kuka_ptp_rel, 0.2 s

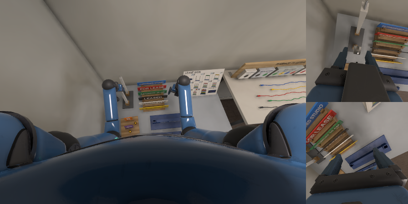R joints -2 7 104 1 -103 -157, 502 -198 313, 14 2 -99, -35 -93 -7, 94. L joints 6 6 105 1 -85 -3, 554 263 324, 42 2 -91, 5 -100 0, 56. Torso joints 845. Base. Camera 91 -2 1049, 43 -1 -90, -3 -100 0

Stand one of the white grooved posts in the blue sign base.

R: PTP_REL {A1 0.01, A2 -0.07, A3 0.12, A4 0.01, A5 -0.02, A6 -0.01}
L: PTP_REL {A1 -0.05, A2 0.70, A3 -4.31, A4 -0.01, A5 3.63, A6 -0.04}
